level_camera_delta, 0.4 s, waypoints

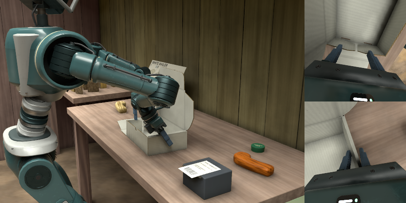R 60 498 1257, 54 84 -3, 27 -21 -94, 26. L -45 458 1502, 2 100 0, -92 1 -40, 77. Base. Camera 543, 0 25 97, 100 1 0

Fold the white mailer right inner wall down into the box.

R507511492493504497505 L496514502500500502499 B500500500
